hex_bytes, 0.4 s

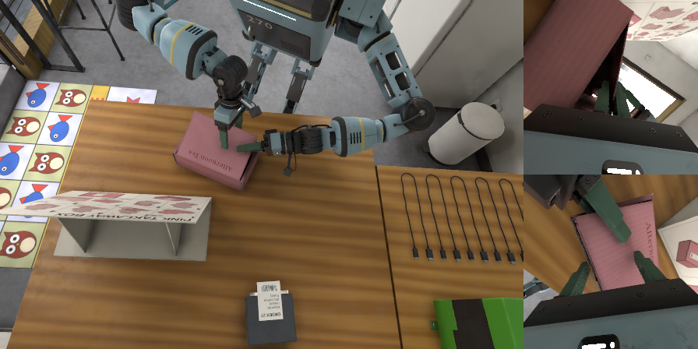R -31 778 480, 2 96 -28, -42 -25 -87, 80. L -1 784 438, -98 20 -7, -17 -93 -33, 8. Base. Camera 889, 7 91 41, 100 -8 0

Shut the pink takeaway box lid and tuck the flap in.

7D47267BB80080080045B7F78077FF7F98097FFFF1800800800
